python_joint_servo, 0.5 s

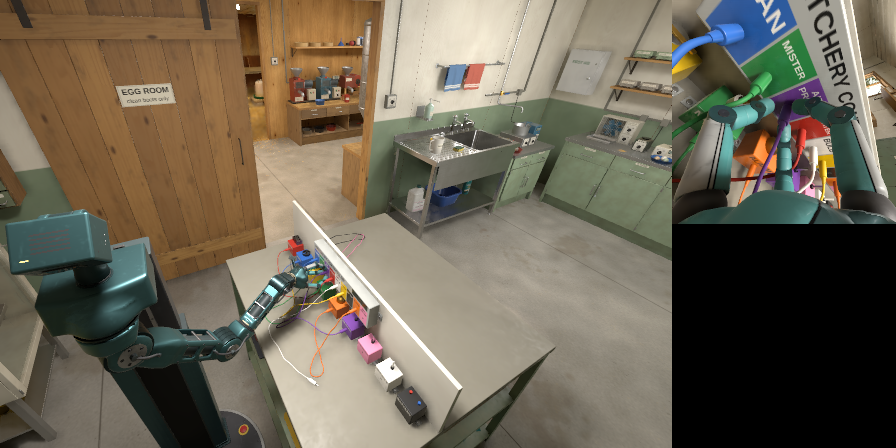R joints -111 36 80 19 -57 55, -153 665 1021, 0 98 -21, 86 10 49, 27, tips 0 -22 153, 17 10 152, -19 11 153. Torso joints 644. Base. Camera 718 201 1943, -71 43 -56, 50 87 3
arm.servo_j([-1.941, 0.627, 1.391, 0.326, -0.993, 0.958])
arm.gripper.move(0.027)
arm.move_thumb(0.000, -0.022, 0.153)
arm.move_index(0.017, 0.010, 0.152)
arm.move_middle(-0.019, 0.011, 0.153)
torso.move(0.644)
base.move(0.000, 0.000, 0.000)

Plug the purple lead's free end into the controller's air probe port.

arm.servo_j([-1.973, 0.559, 1.620, 0.266, -1.134, 1.043])
arm.gripper.move(0.031)
arm.move_thumb(0.000, -0.023, 0.153)
arm.move_index(0.020, 0.012, 0.153)
arm.move_middle(-0.021, 0.012, 0.153)
